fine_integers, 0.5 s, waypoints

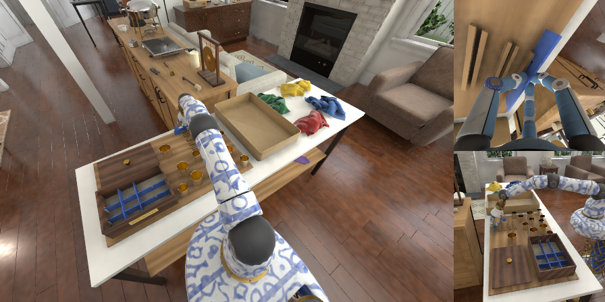R 790 -123 46, 39 -1 -92, 92 -3 39, 8, tips 0 -13 147, 9 6 147, -11 7 147. Base. Camera 4 109 756, 53 -35 -77, -55 -83 0
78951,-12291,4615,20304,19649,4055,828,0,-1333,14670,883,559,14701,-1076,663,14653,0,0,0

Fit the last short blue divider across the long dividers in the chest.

78899,-12229,6419,20224,19745,4072,46,0,-949,14376,-298,-112,14171,-26,47,14213,0,14,1
